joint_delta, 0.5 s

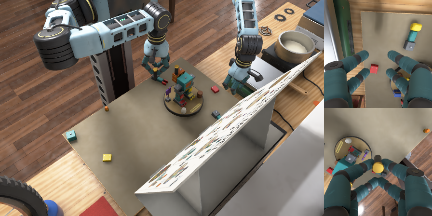R joints 111 36 -97 123 -73 86 47, 347 -74 1099, 0 -1 -100, -78 -63 0, 8, tips 18 -12 130, 19 12 130, -19 5 128, -19 -5 128. L joints 94 32 -104 77 -84 79 -44, 553 170 986, 0 0 -100, 3 -100 0, 31, tips 19 24 131, 19 -24 131, -19 -23 131, -19 23 131. Torso joints 765. Base. Camera 853 -526 1796, -42 40 -81, 67 74 2

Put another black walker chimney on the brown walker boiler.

R533245539266567514585492t500525486i500464475m500472479r500528479 L499500500500500499500499t500500500i500500500m500500500r500500500 B500500500
